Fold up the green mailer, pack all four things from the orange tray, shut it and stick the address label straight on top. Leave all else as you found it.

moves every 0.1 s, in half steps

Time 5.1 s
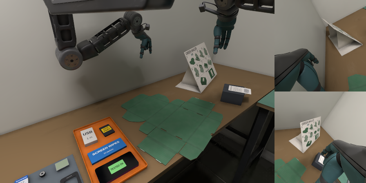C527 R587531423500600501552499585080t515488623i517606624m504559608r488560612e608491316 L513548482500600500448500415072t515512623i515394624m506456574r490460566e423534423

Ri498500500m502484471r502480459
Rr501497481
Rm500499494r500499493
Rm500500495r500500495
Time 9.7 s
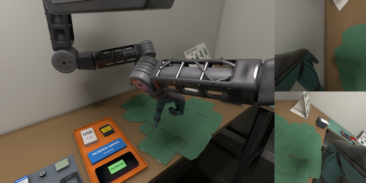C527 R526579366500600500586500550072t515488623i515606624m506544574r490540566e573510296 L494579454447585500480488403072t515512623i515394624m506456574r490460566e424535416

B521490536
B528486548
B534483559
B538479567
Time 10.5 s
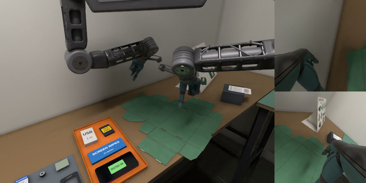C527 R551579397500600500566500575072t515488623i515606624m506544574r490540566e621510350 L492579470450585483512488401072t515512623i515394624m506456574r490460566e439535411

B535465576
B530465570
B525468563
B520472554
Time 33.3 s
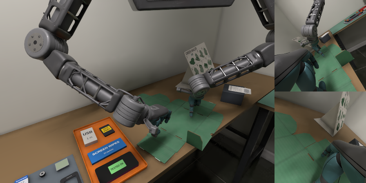C527 R571615429500600500539500592061t515495625i515599626m506543575r490540566e640519402 L522596369520596521435529430025t517481606i517425608m506456574r490460566e425516385

R502528500 L481570429
R502524502 L493576434t499502500i499498500
R500516500 L507580438i500499500
L514580449i500499500
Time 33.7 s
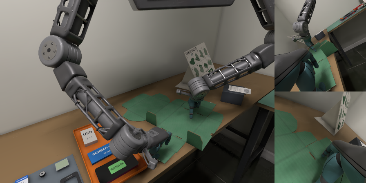C527 R571617429500600500540500592062t513494625i513599625m506543575r490540566e638520402 L521612356521595522435530430028t516483606i516424608m506456574r490460566e437522380

Rt502501500i502500500 L513560473
L504538492
Rt502502500i502500500 L498526502
Rt503502500i503499500 L500522504
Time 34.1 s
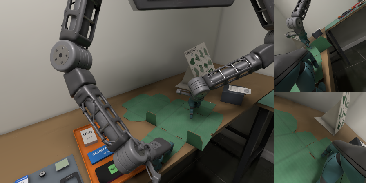C527 R571617429500600500540500592062t514494624i514599625m506543575r490540566e638520402 L523620354520595522435530430028t516483606i516423608m506456574r490460566e447525377

L500514504
Rt503502500 Lt502501501
Ri503498501 L498512508t503502501
Lt504502501
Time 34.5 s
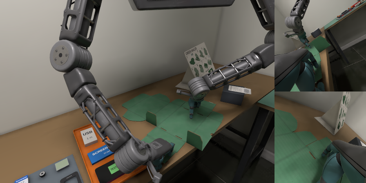C527 R571617429500600500540500592062t514494623i514600624m506543575r490540566e638520402 L523620353519596520434528430027t513481606i516423608m506456574r490460566e447525377

Rt504503501i503497502 Lt504503501
Lt505503501
R500500502500500500500 L500500502500500500500t505503501
Ri503497501 Lt506503501
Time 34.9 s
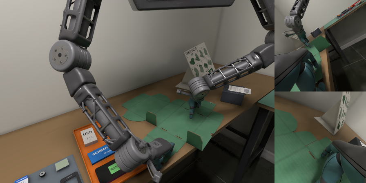C527 R572617429500600500540500592060t517496624i516598626m506543575r490540566e639520402 L523620353518596519434526430028t517483607i516423608m506456574r490460566e446525377

Rt502502501i502497501
Rt500500501i501498500
Rt499500500i500498500 Lt502502500
Rt499500500 L500504500
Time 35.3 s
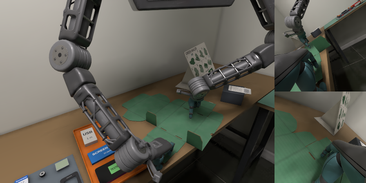C527 R571617429500600500540500592060t517496625i517598626m506543575r490540566e639520402 L523620353519596519434527430028t518483607i516423608m506456574r490460566e446525377

R498510498t499500500 L500508502504500498500t501502500
R498516498t499500500i500499500 L498514504504500496500
R500518498t499500500i500499500 L498514506504500496500t501501500
hold
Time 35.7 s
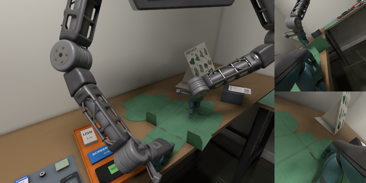C527 R571617430499600500540500592060t514496625i515598625m506543575r490540566e638520402 L523620353520596520434529430028t517483606i516423608m506456574r490460566e447525377

L498514508
Rt501499500 Lt501503501
hold
L500510510
Rt502498500 L502508510504498498500
R502518496i502499501 L503508514
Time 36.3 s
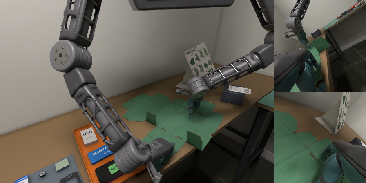C527 R571617430499600500540500592060t514496625i514598625m506543575r490540566e638520402 L524620353520596520434528430029t516484607i516423608m506456574r490460566e447525377

Rt502498499 L509508518
L511508522
L511510522
L507510518t501500500
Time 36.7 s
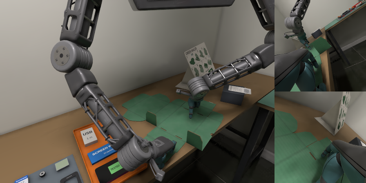C527 R571617429499600500540500592060t514496624i515598626m506543575r490540566e638520402 L526620355520596521435529430030t517485607i516423608m506456574r490460566e447525378

Rt502497500
Lt501499500
Ri502499501
L500508510
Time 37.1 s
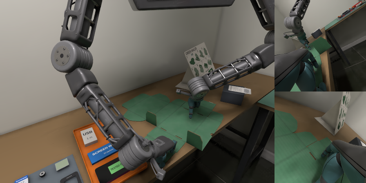C527 R571617429499600500540500592059t515496625i515598626m506543575r490540566e638520402 L526620355520596521435529430029t517484607i516423608m506456574r490460566e447525378

Rt502496499 L500504510
Ri502499500 L502500510t500499500
L502492510t499499500
Ri502499499 L504482510
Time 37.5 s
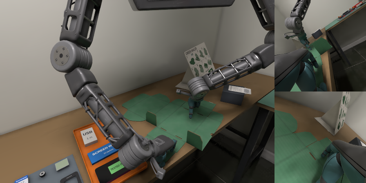C527 R571617430499600501540500592060t515496624i515598626m506543575r490540566e638520402 L526619356520596521435529430029t518484607i516423608m506456574r490460566e446525378

Rt502496500 L505474512t498498499
Ri502499500 L507470514
Rt503496500 L509462516t497497498
R502518498 L513454521
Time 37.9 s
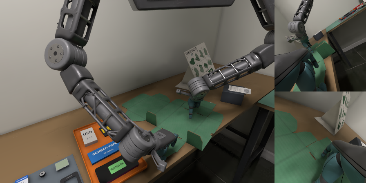C527 R571617429499600501540500592062t515494625i515599625m506543575r490540566e638520402 L527613357521596521435530430029t517484607i516423608m506456574r490460566e442524378

Rt502498499 L521444529t497497499
L528438537t498499500
L536432548t499496499i500504499m500500499
Rt501500500i501498501 L540432556t500492499i501508498m500500497r500500497
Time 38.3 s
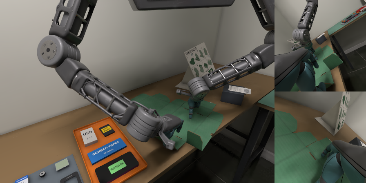C527 R571617429499600501540499592063t516493624i516599625m506543575r490540566e638520402 L532600362520596521435529430027t516483607i516424607m506456574r490460566e436521379

L535438570t501487497i502512496m500500497e479498523
Ri501498501 L529448583t501487497i502511496m500500497r500500497
Rt501501500 L518462599t501488497i502509497m500500497r500500497
Ri501498501 L512474605t500495499i500503500m500500497
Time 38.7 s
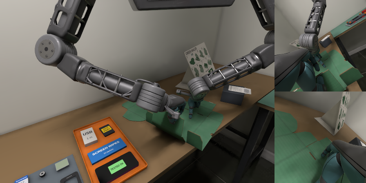C527 R571617429499600501540499592063t516493624i515599625m506543575r490540566e638520402 L539588382520596522435530430005t518468603i519439603m506456569r490460561e432521384

Rt501502500 L512490601t501491498i501506500m500500497r500500497
R502514498t501502501 L513502581t500494499
R502492498 L491502526t500499500i500501501m500500501r500499500e489498518
R502470504t500503501 L461494474t499508503i498492503m500500504r500500504
